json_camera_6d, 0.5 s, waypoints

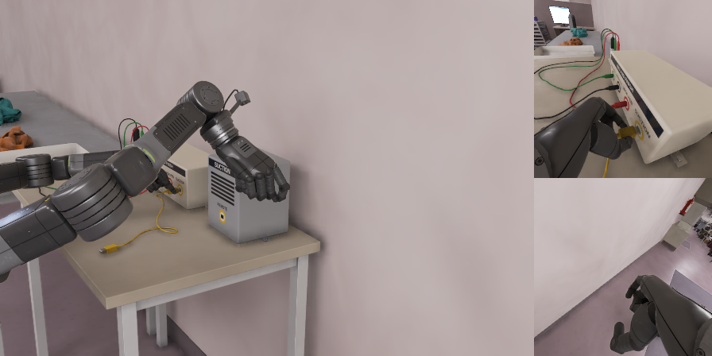R -7 43 1199, 14 86 49, 80 20 -57, 29, tips 15 16 107, 16 78 107, 7 44 74, -10 40 66, -22 39 59. L -308 37 1964, 52 65 56, 54 26 -80, 4, tips 16 -33 124, 16 -60 125, 7 -44 64, -10 -42 57, -22 -42 52. Base. Camera 702, 2 -95 -31
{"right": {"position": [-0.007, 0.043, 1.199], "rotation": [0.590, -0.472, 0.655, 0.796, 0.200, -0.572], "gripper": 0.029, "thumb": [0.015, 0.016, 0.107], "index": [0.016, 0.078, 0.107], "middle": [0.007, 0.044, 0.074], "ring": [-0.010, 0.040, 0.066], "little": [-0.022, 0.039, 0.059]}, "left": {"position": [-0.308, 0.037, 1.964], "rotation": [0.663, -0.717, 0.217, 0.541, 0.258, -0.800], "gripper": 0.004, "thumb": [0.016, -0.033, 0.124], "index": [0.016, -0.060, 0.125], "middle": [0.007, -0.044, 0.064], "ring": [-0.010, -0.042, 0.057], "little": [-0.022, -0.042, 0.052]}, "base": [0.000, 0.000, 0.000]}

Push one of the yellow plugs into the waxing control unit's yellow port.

{"right": {"position": [-0.007, 0.043, 1.200], "rotation": [0.590, -0.472, 0.655, 0.796, 0.201, -0.572], "gripper": 0.030, "thumb": [0.015, 0.016, 0.107], "index": [0.016, 0.078, 0.107], "middle": [0.007, 0.044, 0.074], "ring": [-0.010, 0.040, 0.066], "little": [-0.021, 0.039, 0.059]}, "left": {"position": [-0.299, 0.037, 1.968], "rotation": [0.662, -0.717, 0.216, 0.541, 0.258, -0.801], "gripper": 0.000, "thumb": [0.022, -0.070, 0.105], "index": [0.023, -0.024, 0.104], "middle": [0.007, -0.045, 0.063], "ring": [-0.010, -0.043, 0.056], "little": [-0.022, -0.042, 0.051]}, "base": [0.000, 0.000, 0.000]}
